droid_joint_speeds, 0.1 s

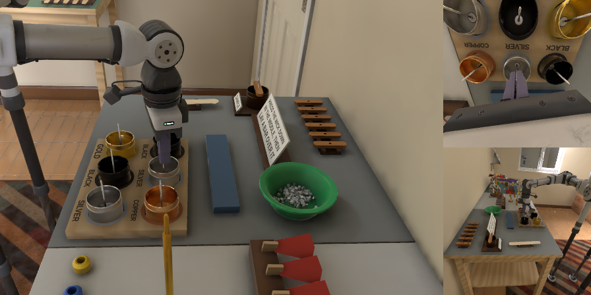R joints 95 94 -98 118 -90 82 7, 585 -252 76, 0 0 -100, -27 96 0, 1. Torso joints 653. Base. Camera 647 -869 529, 6 82 -57, 100 -5 5

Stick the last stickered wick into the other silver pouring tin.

[-0.01, 0.01, 0.03, -0.05, 0.08, 0.04, -0.04, 0.80, -0.002, 0.000, 0.000, 0.00]
